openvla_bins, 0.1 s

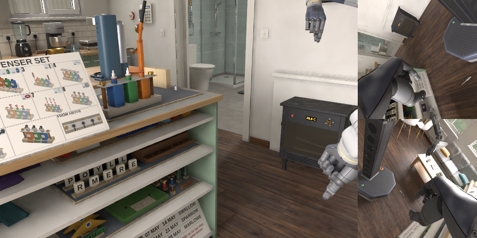R 591 -344 1290, 3 95 31, -23 31 -92, 18, tips 15 24 124, 15 70 126, 7 43 74, -10 40 66, -21 39 59. L 349 164 699, -31 82 48, -56 25 -79, 16, tips 15 -24 125, 16 -68 125, 6 -44 74, -10 -40 66, -22 -39 60. Base. Camera 1247, -3 -95 -32

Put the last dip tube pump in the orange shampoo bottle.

128 128 128 128 128 128 48 128 128 128 128 128 128 128 128 128 128 128 128 128 128 128 125 135 145 130 125 131 46 128 128 128 128 128 128 128 128 128 128 128 128 128 128 128 128 128 128
